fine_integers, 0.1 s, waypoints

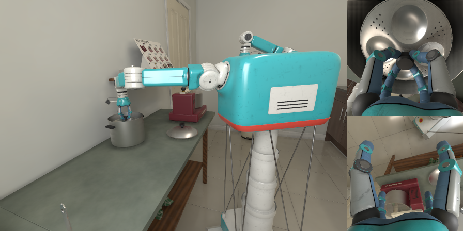R 409 -89 383, 0 0 -100, 0 100 0, 126, tips 0 -73 123, 72 0 123, 0 72 123, -72 0 123. L 350 699 162, -2 -1 -100, 56 83 -1, 24, tips 0 19 123, 19 0 122, 0 -18 122, -19 0 122. Base. Camera -699 521 467, 95 -11 -29, -13 -99 -5
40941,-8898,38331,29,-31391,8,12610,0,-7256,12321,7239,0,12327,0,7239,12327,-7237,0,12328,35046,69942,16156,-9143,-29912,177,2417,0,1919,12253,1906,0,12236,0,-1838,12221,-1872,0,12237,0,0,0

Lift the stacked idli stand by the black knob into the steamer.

40904,-9015,38406,13,-31408,7,12610,0,-7253,12323,7235,0,12329,0,7235,12329,-7235,0,12329,35046,69942,15556,-9191,-30066,79,917,-200,-979,10258,-1298,-100,10038,-700,1963,9221,2220,-100,8743,17,-5,13
